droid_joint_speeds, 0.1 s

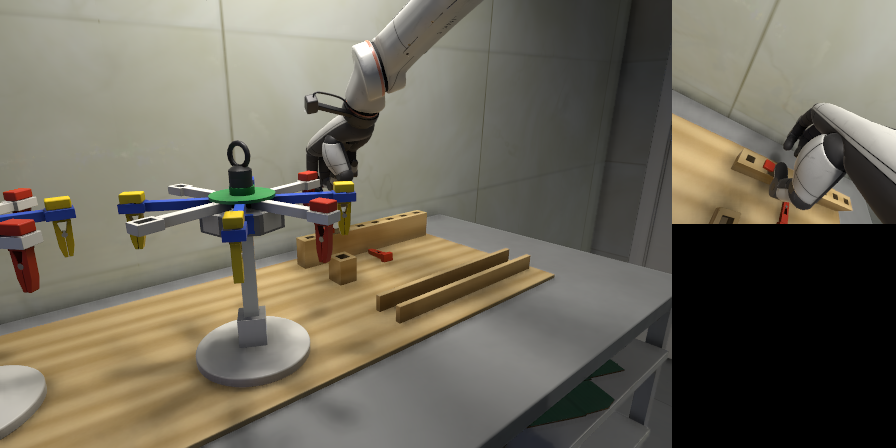R joints -10 43 72 -7 30 -8, 847 156 122, 3 1 -100, 99 17 3, 13, tips 25 42 154, 25 91 156, 9 62 105, -14 57 94, -31 56 84. Torso joints 461. Base. Camera 64 407 329, 91 -31 -29, -33 -94 -2

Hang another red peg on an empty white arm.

[-0.01, 0.06, 0.02, 0.01, -0.09, 0.04, 0.90, 0.000, 0.000, 0.000, 0.000, 0.000, 0.000, 0.000, 0.000, 0.000, 0.000, 0.000, 0.000, 0.000, 0.000, 0.000, 0.000, 0.000, 0.000, 0.00]
